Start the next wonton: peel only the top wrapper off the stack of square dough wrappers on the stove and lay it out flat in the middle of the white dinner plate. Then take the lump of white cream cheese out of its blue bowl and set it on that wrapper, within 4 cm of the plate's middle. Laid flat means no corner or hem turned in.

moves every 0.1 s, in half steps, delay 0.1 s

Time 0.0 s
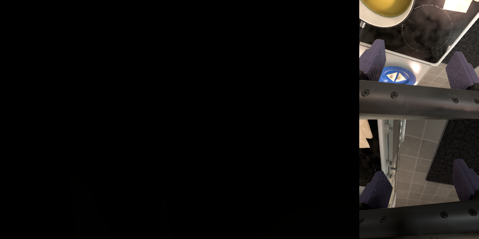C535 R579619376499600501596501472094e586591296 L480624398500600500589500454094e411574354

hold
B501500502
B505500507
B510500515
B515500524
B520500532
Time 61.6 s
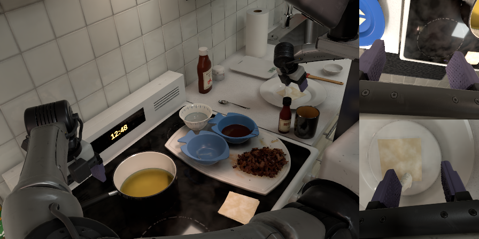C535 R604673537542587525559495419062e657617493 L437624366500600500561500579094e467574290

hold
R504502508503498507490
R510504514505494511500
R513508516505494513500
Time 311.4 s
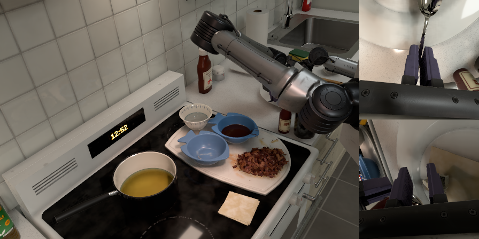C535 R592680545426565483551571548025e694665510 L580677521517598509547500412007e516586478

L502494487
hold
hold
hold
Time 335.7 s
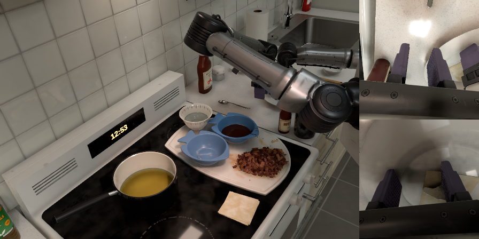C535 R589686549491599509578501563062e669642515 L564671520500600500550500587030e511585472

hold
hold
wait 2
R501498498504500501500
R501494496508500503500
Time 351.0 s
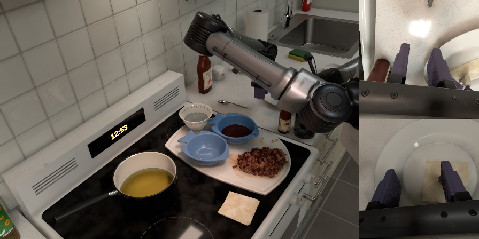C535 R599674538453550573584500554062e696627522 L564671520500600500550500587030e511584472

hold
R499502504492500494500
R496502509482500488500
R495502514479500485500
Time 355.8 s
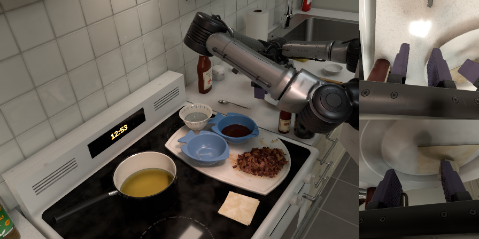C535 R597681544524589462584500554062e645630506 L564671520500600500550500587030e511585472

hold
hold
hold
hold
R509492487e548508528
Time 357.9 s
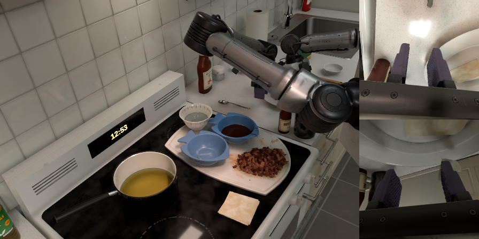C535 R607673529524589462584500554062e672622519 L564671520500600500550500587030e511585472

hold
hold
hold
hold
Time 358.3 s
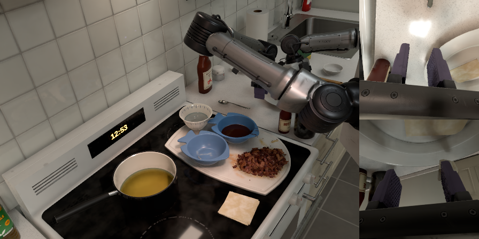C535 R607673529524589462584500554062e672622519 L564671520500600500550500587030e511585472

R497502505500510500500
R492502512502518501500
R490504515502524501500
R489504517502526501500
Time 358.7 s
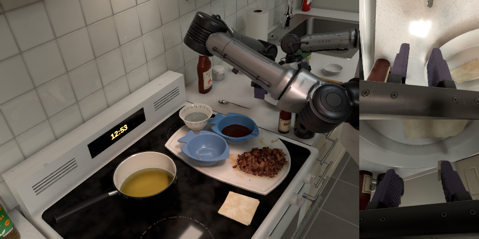C535 R605673531520590460590500545062e672623519 L564671520500600500550500587030e511585472

R489506517500526500500
R489504517502526501500
R489506517502526501500
R489506517502526501500
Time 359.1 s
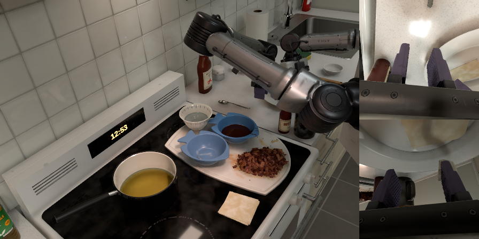C535 R603674534512590458596500527062e671624519 L564671520500600500550500587030e511585472

R489506517502526501500
R489504517502526501500
R490504518502528501500
R489504517500526500500
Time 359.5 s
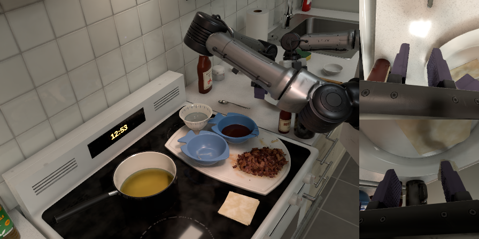C535 R601675537504590458599500511062e671625519 L564671520500600500550500587030e511585472

R489506517502526501500
R487506515502526501500
R489504519502526501500
R489504519500526500500
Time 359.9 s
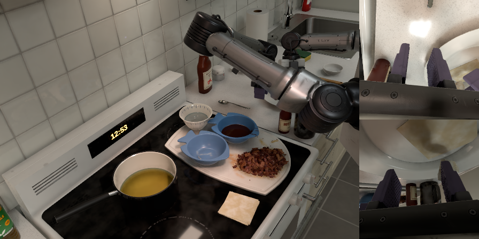C535 R598676540496591458600501492062e670626518 L564671520500600500550500587030e511585472

R489504517500526500500
R489506517500526500500
R489506517502526501500
R489506517502528501500
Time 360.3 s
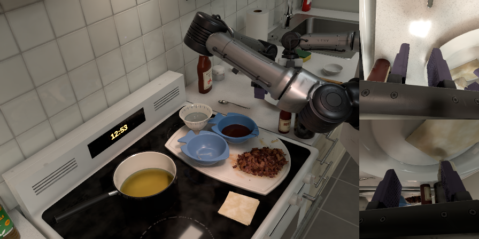C535 R596677545487591460596501471062e670627518 L564671520500600500550500587030e511585472

R489504517500528500500
R489504517500526500500
R488504518502526501500
R489506517502526501500
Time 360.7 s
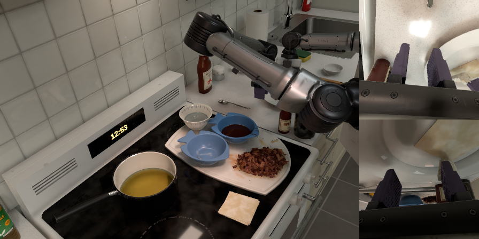C535 R593678548479591464588502453062e669627518 L564671520500600500550500587030e511585472

R490506518500524500500
R490504515500522500500
R491502513500520500500
R493502510502516501500
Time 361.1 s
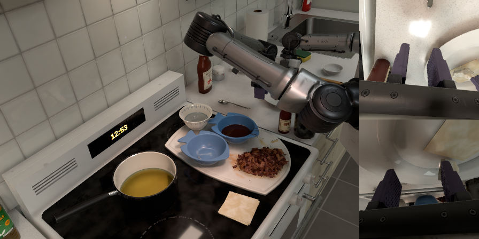C535 R591679551474591468579502439062e669628518 L564671520500600500550500587030e511585472

hold
R499502502500502500500
hold
hold
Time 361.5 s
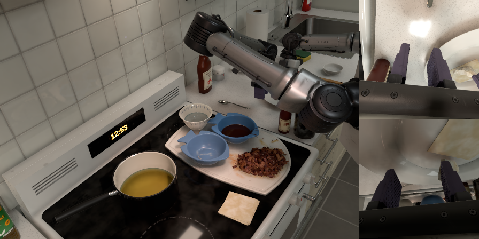C535 R591679552472591469577502436062e669628518 L564671520500600500550500587030e511585472

R500498500
hold
hold
hold
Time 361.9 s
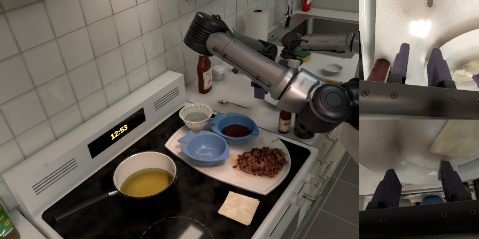C535 R591679552472591469577502436062e669628518 L564671520500600500550500587030e511585472

hold
hold
R496502499
R489502498
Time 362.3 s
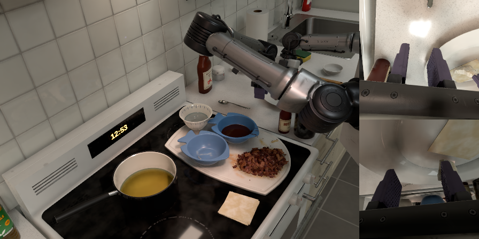C535 R591679552472591469577502436062e669628518 L564671520500600500550500587030e511585472

R485504497
R488506497
R494508498
R497508501
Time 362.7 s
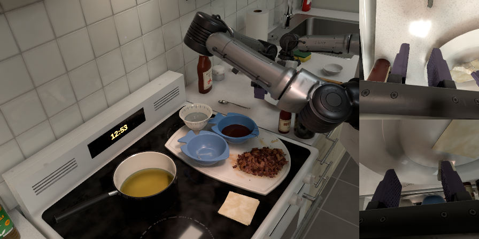C535 R588680552472591469577502436062e666629517 L564671520500600500550500587030e511585472

R499506502
R500506500
hold
R502504501
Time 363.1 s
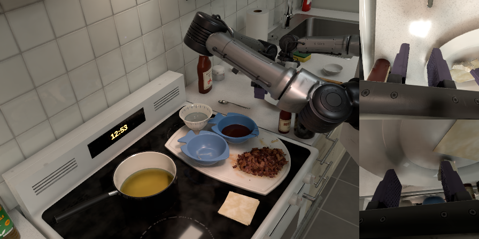C535 R588682552472591469577502437062e665629516 L564671520500600500550500587030e511585472

R503504502
R504504501
hold
hold
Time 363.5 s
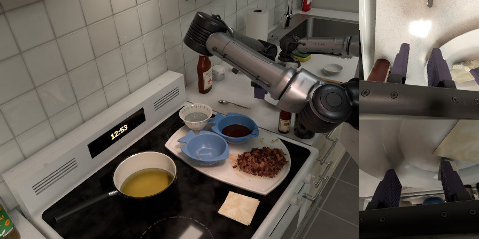C535 R589682552472591469577502436062e666630517 L564671520500600500550500587030e511585472

hold
R502500501
R505502503
R509502504
R509502504
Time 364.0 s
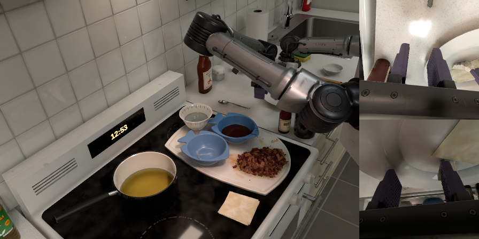C535 R590683552472591469577502437062e667630517 L564671520500600500550500587030e511585472

R507500505
R505496503
R503494502
R502492504
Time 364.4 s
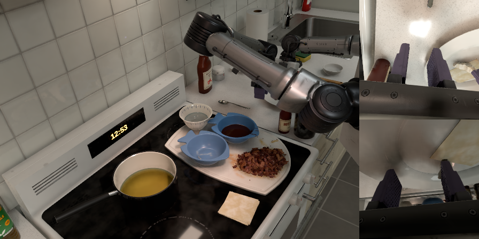C535 R591682553472591469577502437062e668630517 L564671520500600500550500587030e511585472

R502490504
R502488504
R505486503
R504486505
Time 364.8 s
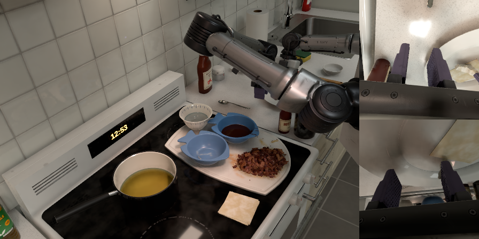C535 R592680554472591469577502436062e668628517 L564671520500600500550500587030e511585472

R502490504
hold
hold
hold
hold
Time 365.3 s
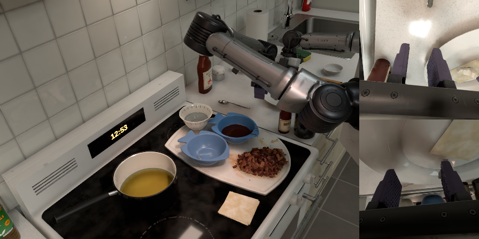C535 R592678554472591469577502436062e668628518 L564671520500600500550500587030e511585472

R510500500499504502500
R519502501497510505500
R527502504495512504500
R524502504495512504500
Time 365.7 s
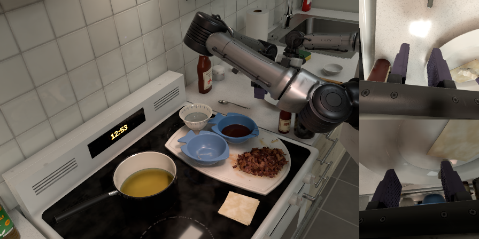C535 R595679554469590469574502432062e674628519 L564671520500600500550500587030e511585472

R522502503494510505500
R523504501494510505500
R525504502494510505500
R524504504494512505500
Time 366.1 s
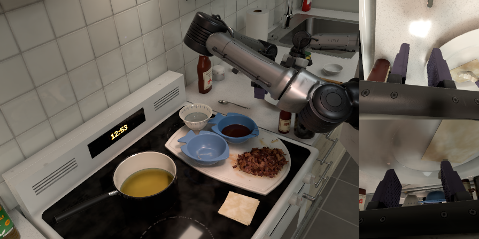C535 R600679555463587468568502427062e682630521 L564671520500600500550500587030e511585472

R522504503494512508500
R521504502492512512500
R516506501489510512500
R513506502488508514500
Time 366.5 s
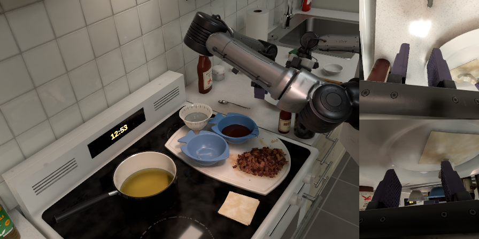C535 R604680555454583467562502421062e689633521 L564671520500600500550500587030e511585472

R509506501489508512500
R509504501492508512500
hold
R503502499
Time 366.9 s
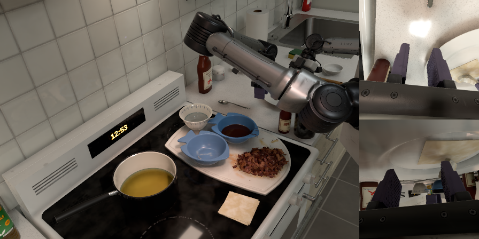C535 R606681556447577465558502418062e693637521 L564671520500600500550500587030e511585472

hold
hold
hold
hold
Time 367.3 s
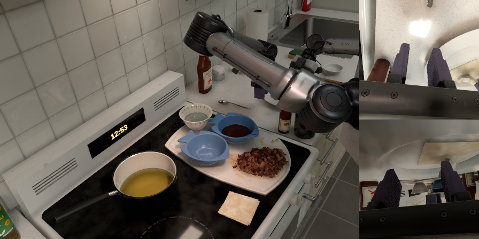C535 R606681556447577465558502419062e693637521 L564671520500600500550500587030e511585472

hold
hold
R500504500
R500508500
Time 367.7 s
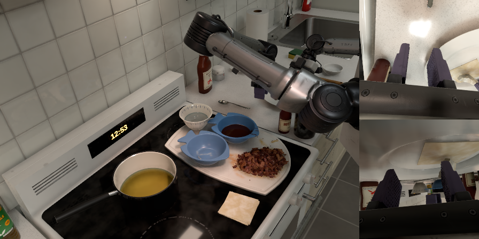C535 R606682556447577465558503419062e693637521 L564671520500600500550500587030e511585472

hold
hold
hold
R490490493
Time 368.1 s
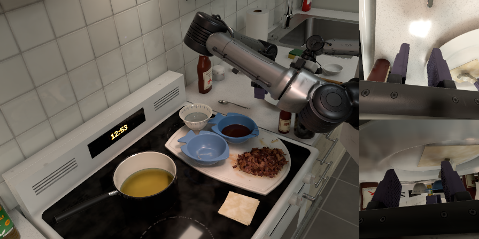C535 R606682556447577465558502419062e693637521 L564671520500600500550500587030e511585472

R442440458
R398396426
R416414438
R466466475
